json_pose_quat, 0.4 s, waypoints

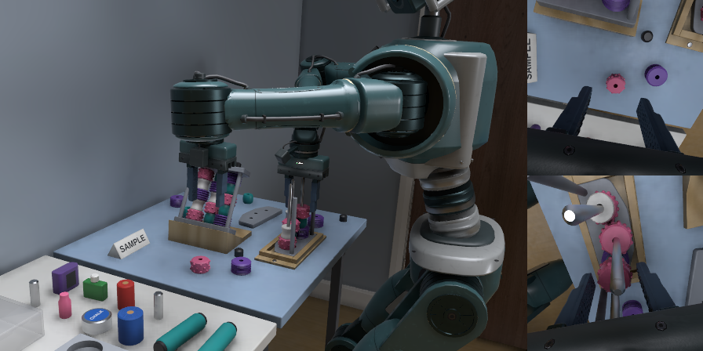R 277 -55 101, -1 0 -100, 100 -7 -1, 51. L 426 146 153, 2 1 -100, -100 7 -2, 56. Base. Camera -58 1092 510, 34 -90 -28, -93 -36 4
{"right": {"position": [0.277, -0.055, 0.101], "rotation": [0.002, -0.731, -0.682, 0.002], "gripper": 0.051}, "left": {"position": [0.426, 0.146, 0.153], "rotation": [0.008, -0.681, 0.732, -0.004], "gripper": 0.056}, "base": [0.000, 0.000, 0.000]}

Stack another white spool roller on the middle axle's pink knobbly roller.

{"right": {"position": [0.283, -0.066, 0.176], "gripper": 0.048}, "left": {"position": [0.406, 0.146, 0.125], "rotation": [0.004, -0.678, 0.735, -0.005]}}
